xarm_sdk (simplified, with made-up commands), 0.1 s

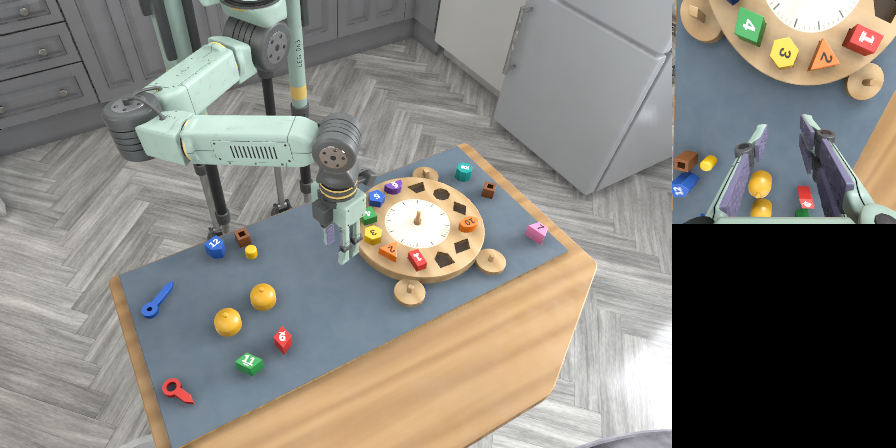R 680 -42 97, 0 1 -100, 96 27 0, 40. Base. Camera 1205 -324 838, -58 31 -75, 47 88 0
arm.set_servo_cartesian([680.3, -42.1, 97.0, 179.9, -0.6, 105.7])
arm.set_gripper_position(282)
base.move(0.0, 0.0, 0.0)

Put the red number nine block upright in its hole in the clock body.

arm.set_servo_cartesian([716.5, -104.2, 97.0, 179.9, 0.1, 111.7])
